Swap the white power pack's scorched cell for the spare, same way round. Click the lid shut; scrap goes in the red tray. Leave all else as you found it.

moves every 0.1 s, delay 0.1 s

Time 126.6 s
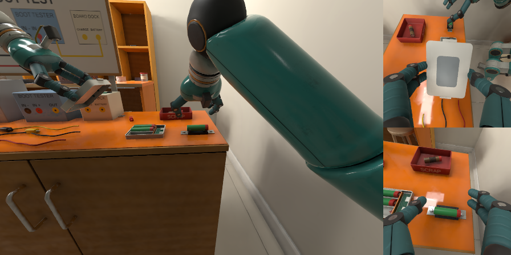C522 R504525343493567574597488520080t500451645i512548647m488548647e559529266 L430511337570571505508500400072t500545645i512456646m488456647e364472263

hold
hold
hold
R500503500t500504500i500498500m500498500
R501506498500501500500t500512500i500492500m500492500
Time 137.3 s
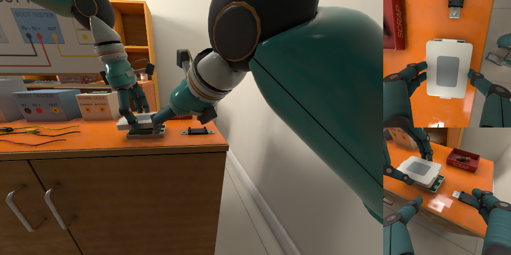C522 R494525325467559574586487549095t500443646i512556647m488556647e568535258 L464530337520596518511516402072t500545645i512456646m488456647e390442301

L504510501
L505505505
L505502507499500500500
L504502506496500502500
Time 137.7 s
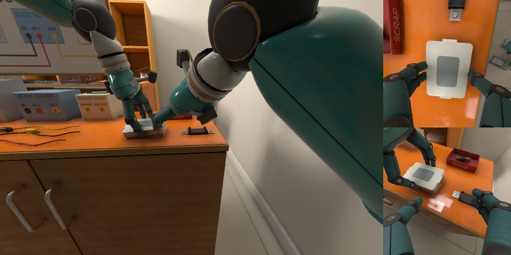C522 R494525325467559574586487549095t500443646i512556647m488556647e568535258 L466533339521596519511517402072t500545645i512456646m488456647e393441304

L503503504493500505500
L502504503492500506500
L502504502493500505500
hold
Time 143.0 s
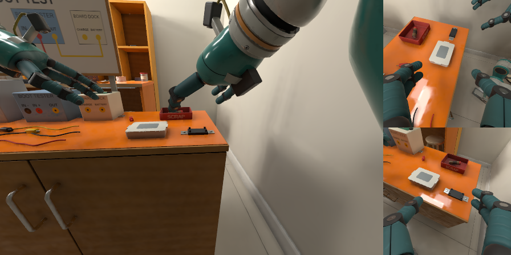C522 R505512319467559574586487549095t500443646i512556647m488556647e573532260 L440510325570567525533500406095t500557645i512445647m488444647e363479246

hold
hold
hold
hold
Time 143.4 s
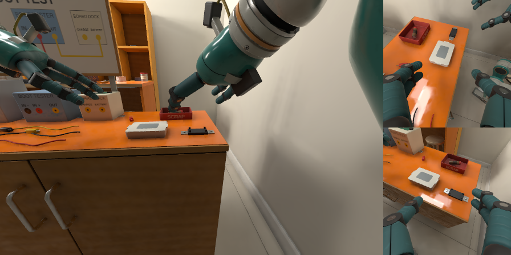C522 R505512319467559574586487549095t500443646i512556647m488556647e573532260 L440510325570567525533500406095t500557645i512445647m488444647e363479246

hold
hold
hold
hold
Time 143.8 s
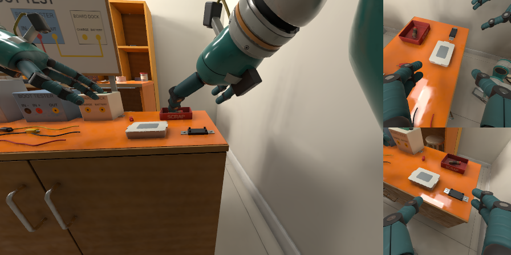C522 R505512319467559574586487549095t500443646i512556647m488556647e573532260 L440510325570567525533500406095t500557645i512445647m488444647e363479246

done
